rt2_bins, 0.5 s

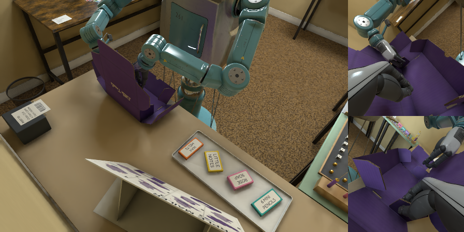R 450 -134 47, 1 0 -100, 5 100 0, 0, tips 15 39 124, 21 53 124, 4 53 126. L 440 34 121, 3 20 -98, -13 97 19, 0, tips 12 -46 122, 21 -49 125, 4 -50 124. Base. Camera 924 574 790, -52 -39 -76, -66 74 8

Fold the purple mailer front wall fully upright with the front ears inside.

0 128 128 128 128 128 128 255 128 128 128 128 128 128 128 128 128 143 173 124 191 119 111 255 126 141 133 129 120 132 128 124 131 128 128 128
